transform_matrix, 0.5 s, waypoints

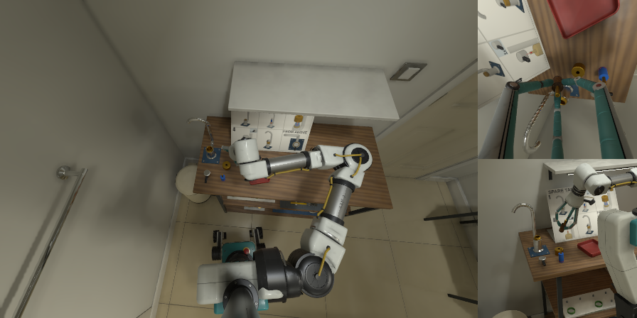R 554 -4 146, 43 16 -89, -60 78 -14, 20, tips 0 -16 199, 14 8 199, -14 8 199. Camera 156 -10 946, 41 -2 -91, -7 -100 0
matrix: -0.675 -0.603 0.425 0.554 -0.598 0.785 0.165 -0.004 -0.433 -0.143 -0.890 0.146; gripper: 0.020; thumb: 0.000 -0.016 0.199; index: 0.014 0.008 0.199; middle: -0.014 0.008 0.199

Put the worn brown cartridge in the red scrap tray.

matrix: -0.848 -0.529 0.030 0.497 -0.529 0.848 0.009 -0.116 -0.030 -0.008 -1.000 0.127; gripper: 0.005; thumb: 0.000 -0.006 0.196; index: 0.000 0.001 0.194; middle: 0.000 0.001 0.194
